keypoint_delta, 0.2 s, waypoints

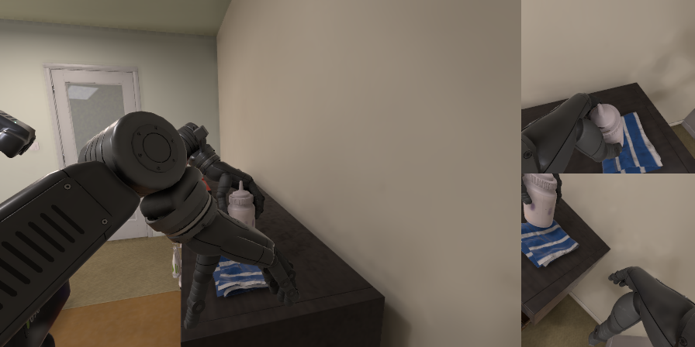R -29 230 299, 0 100 0, 88 0 47, 96, tips 15 -12 123, 21 106 124, 4 106 125, -12 107 121, -28 103 103. L -43 216 580, 17 88 -45, -93 -1 -36, 55, tips 15 -11 125, 21 -79 125, 4 -83 125, -12 -78 122, -28 -77 109. Camera 346, 0 20 98, 100 0 0

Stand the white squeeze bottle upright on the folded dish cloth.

R500500500500500499500500499t501500500i500499500m500500500r500500500l500502500 L507507456511500506484500492t501488499i499508499m500502500r500502500l500500500
